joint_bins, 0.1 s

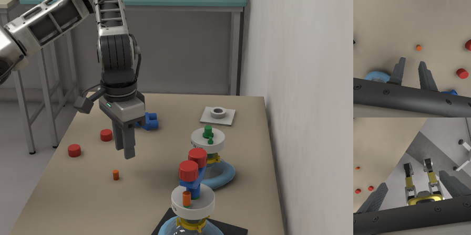R joints 139 9 -97 82 -42 98 -107, 341 19 275, 0 0 -100, 0 -100 0, 110. L joints -22 116 25 115 112 -80 -68, 368 344 78, 1 1 -100, -98 21 -1, 29. Torso joints 303. Base. Camera 1017 -137 604, -62 60 -50, 70 71 -1

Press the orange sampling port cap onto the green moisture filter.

128 128 128 128 128 128 128 255 126 127 126 134 124 133 134 54 128 128 128 128
